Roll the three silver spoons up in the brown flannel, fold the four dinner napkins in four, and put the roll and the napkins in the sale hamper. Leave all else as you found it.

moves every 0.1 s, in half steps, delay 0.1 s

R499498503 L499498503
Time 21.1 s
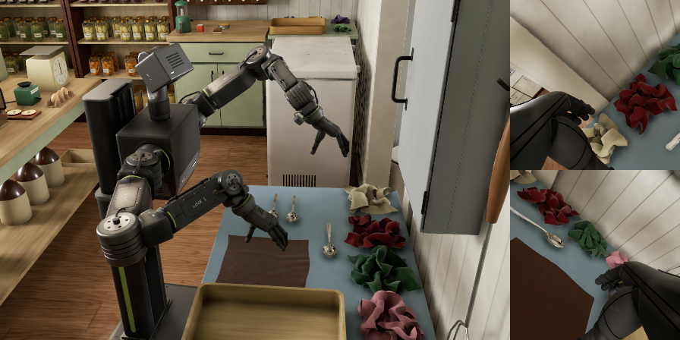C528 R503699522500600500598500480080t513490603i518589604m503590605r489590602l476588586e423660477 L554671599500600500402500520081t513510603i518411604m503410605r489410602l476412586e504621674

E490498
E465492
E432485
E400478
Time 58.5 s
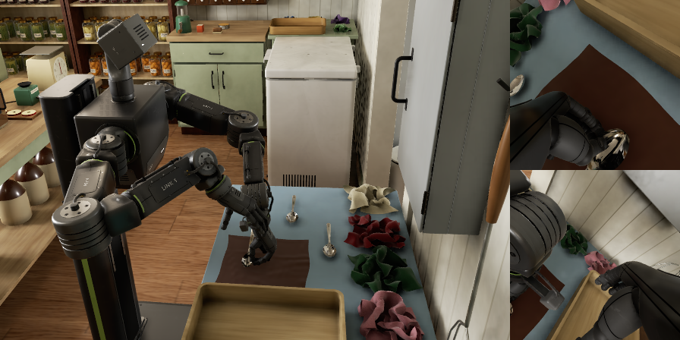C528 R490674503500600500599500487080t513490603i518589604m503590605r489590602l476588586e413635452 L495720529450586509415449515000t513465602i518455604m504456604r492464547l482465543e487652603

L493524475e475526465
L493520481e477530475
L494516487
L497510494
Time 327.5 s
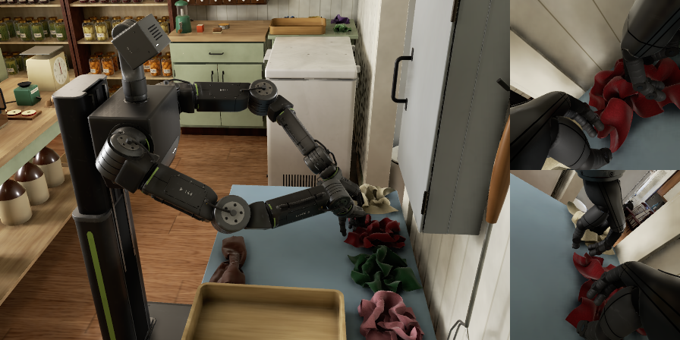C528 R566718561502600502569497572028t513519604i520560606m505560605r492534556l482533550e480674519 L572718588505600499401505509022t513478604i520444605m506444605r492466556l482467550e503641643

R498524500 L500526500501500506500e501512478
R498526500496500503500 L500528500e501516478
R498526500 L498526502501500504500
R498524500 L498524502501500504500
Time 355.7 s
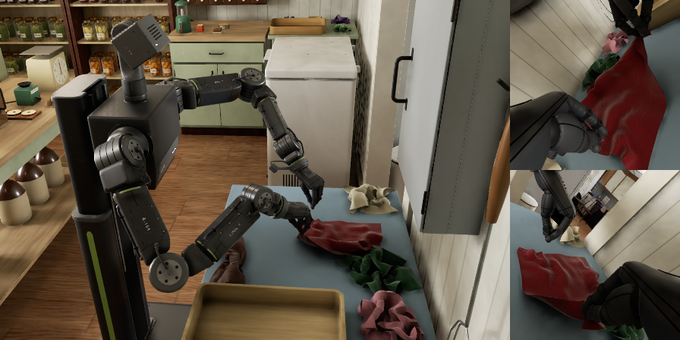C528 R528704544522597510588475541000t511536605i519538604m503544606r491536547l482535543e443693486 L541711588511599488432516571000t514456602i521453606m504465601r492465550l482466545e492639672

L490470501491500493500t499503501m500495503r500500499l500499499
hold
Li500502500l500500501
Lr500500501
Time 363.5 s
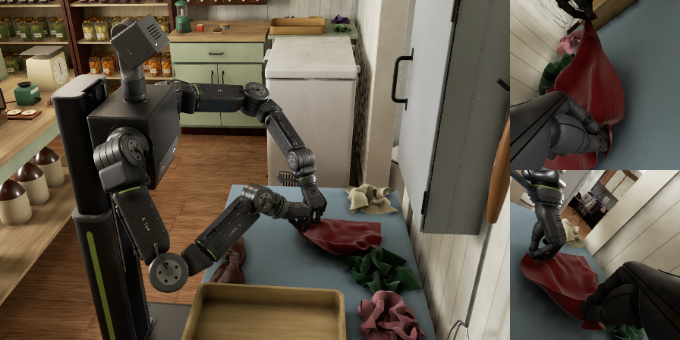C528 R528704544522597510588475541000t511536605i519538604m503544606r491536547l482535543e443693487 L540726586500600501460499592000t512465606i520462604m503458606r492466549l482466544e496649663

L498490500r500499499
L498482500r500499499
L496476501498498498500l500499499e501484504
L497470504496494497500r500499499
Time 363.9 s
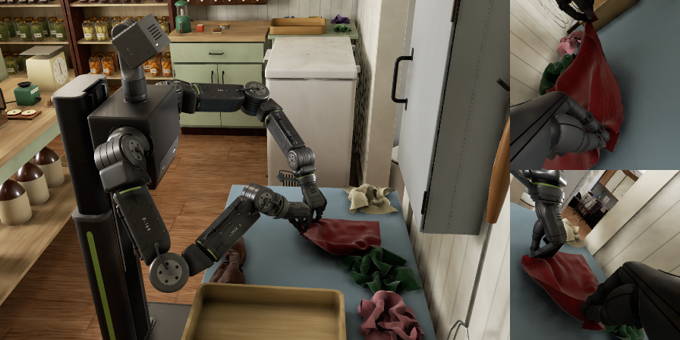C528 R529704544522597510588476541000t511536605i519538604m503544606r491536547l482535543e443693487 L540725586500600501460499592000t512462605i521461605m502460605r492465548l482465543e496649663

L495468507491490495500
L493466509487486496500r500499499
L493466507485486494500
L493468507485486494500
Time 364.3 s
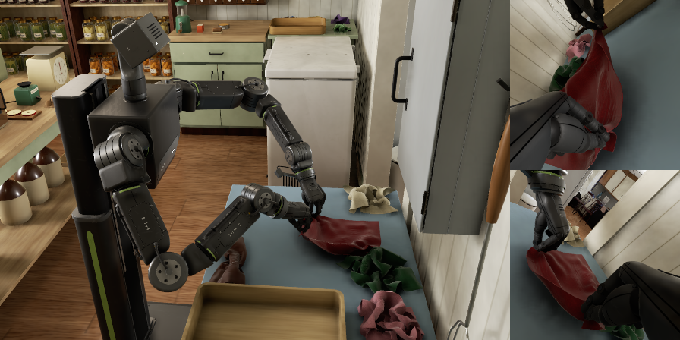C528 R528704544522597510588476541000t511536605i519538604m503544606r491536547l482535543e443693487 L540720587502600497455504589000t512462605i521461605m502460605r492464547l482465542e495646666

L493472507487488496500
L493480505492490497500
L494488503
L496494501496498499500
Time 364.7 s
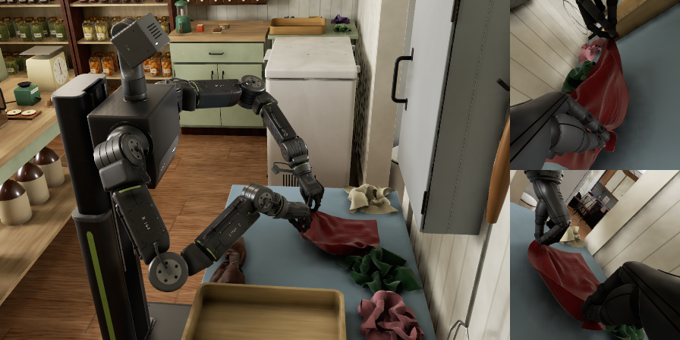C528 R528704544522597510588476541000t511536605i519538604m503544606r491536547l482535543e443693487 L539717587505599491450511586000t512461605i521461605m502460605r492464546l482465542e493645671

hold
hold
hold
L498498500
hold
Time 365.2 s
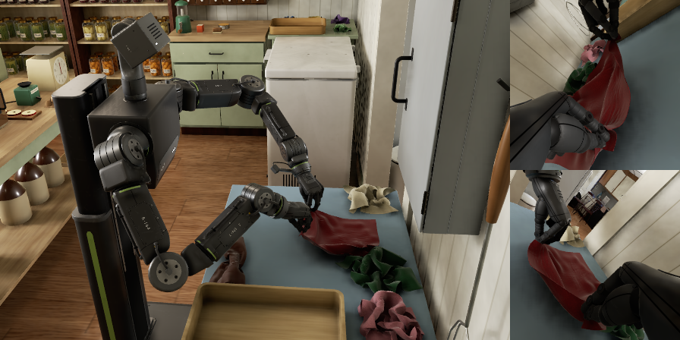C528 R528704544522597510588475541000t511536605i519538604m503544606r491536547l482535543e443693487 L539716587505599489450512586000t512461605i521461605m502460605r492464546l482465542e492645672

hold
R498496498 L496490501500496498500
R496492499502498498500 L494478501497494496500
R496488497 L490464499493490493500
R491482495501498496500 L488454500489488491500
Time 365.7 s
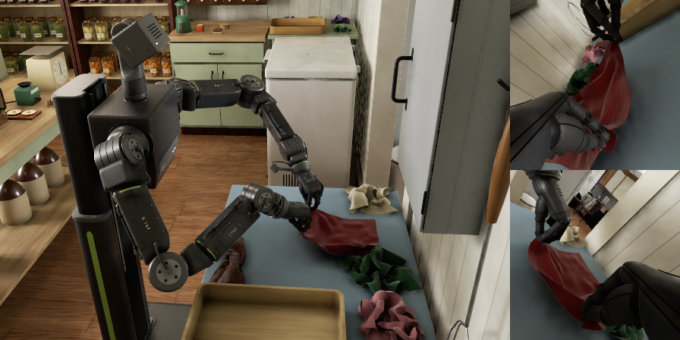C528 R528703544523597510588475541000t511536605i519538604m503544606r491536547l482535543e443693486 L539714587507599489448513585000t512461605i521461605m502460605r492464546l482465542e492645672

R491478491503498494500 L484446500487486490500
R489474489503496494500 L482440498485486490500e476502533
R486470488505496493500 L482434498484486488500
R486468488505496491500 L481432496484488488500
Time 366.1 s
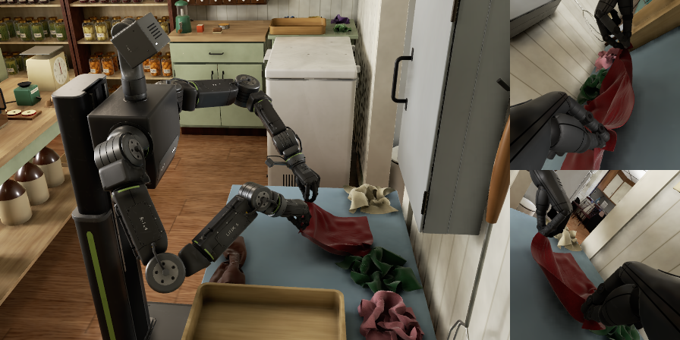C528 R527700543525596512586472542000t511536605i519538604m503544606r491536547l482535543e442692485 L537706587513598483443521580000t512461605i521461605m502460605r492464546l482465542e488646677

R486466486505498491500 L481430496484490488500
R484464486505498489500 L479432495484492488500
R484458484505500489500 L481432494484496486500
R482452482506500487500 L479432491484498486500
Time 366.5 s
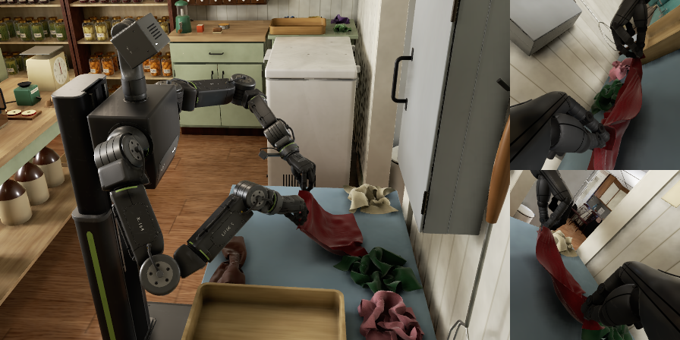C528 R526695541530594515584467542000t511536605i519538604m503544606r491536547l482535543e440691482 L535696586520595476441531574000t512461605i521461605m502460605r492464546l482465542e484647682

R479444481508500485500 L478430487482500486500
R477436477510500483500 L478428483482500486500
R475428475510500481500 L477426479482500486500
R474424471510500481500 L475426475482500486500
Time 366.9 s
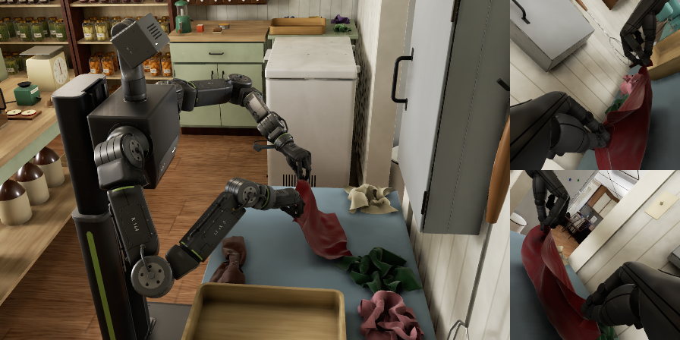C528 R523687538537591519582459540000t511536605i519538604m503544606r491536547l482535543e436689478 L532685584527591468443542571000t512461605i521461605m502460605r492464546l482465542e482647685

R472424471510500481500 L474428473484500486500
R472428469510500481500 L472432473484500488500
R470434470510498481500 L472440473484500488500
R470442470508498483500 L470448472487500490500e507504491
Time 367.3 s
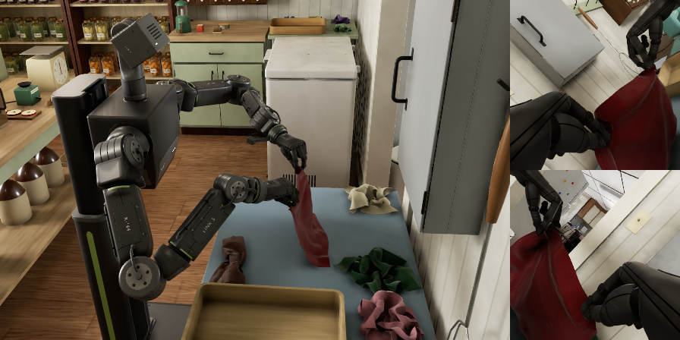C528 R519675534546586523577448538000t511536605i519538604m503544606r491536547l482535543e432686473 L529674580533586460446552567000t512461605i521461605m502460605r492464546l482465542e481648685

R470452470506500485500 L470456472489500491500
R468460470506500487500 L468462470489500491500
R465466466505500489500 L466464468489500493500
R463468464505500491500 L464468468491500493500
